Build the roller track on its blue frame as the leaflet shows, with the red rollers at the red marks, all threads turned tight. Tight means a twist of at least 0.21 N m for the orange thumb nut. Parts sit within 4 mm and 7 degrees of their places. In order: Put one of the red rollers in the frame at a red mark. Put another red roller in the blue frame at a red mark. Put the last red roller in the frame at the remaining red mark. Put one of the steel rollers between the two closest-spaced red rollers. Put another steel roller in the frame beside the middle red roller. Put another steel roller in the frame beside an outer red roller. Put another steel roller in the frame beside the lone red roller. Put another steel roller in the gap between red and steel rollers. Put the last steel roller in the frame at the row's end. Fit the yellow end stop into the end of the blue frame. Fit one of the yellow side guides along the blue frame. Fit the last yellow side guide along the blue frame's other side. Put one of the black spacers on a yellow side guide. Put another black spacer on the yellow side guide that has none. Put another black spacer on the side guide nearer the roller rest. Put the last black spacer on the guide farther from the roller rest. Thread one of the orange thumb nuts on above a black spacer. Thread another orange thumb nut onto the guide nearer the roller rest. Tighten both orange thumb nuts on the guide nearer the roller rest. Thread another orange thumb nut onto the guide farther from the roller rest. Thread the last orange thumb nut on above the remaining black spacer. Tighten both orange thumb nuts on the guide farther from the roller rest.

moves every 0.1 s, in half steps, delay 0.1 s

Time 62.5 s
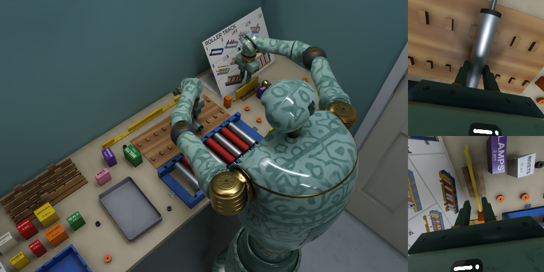C552 R554801567500600499569499428026e613732527 L491815515500600501573499568031e486750443

R500500497 L499414461e440450470
L496438431
L494468408499498498500
L492488396
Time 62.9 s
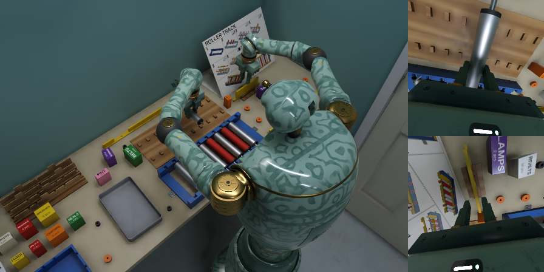C552 R555802567500600499569499428026e613733527 L491798507500600501574499567031e473740436

L493498393
L493498393
L494498395497498500500
L493500393
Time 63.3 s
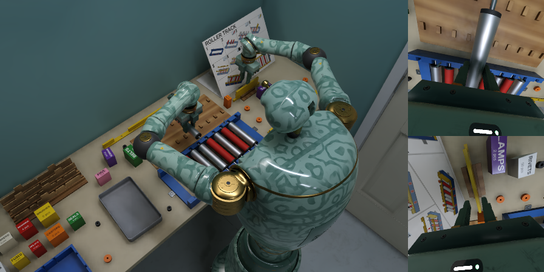C552 R555802567500600499569499428026e613733527 L489796485500600502574499568031e457738419

L493500393
L493500393
L494500392
L494500395497498500500
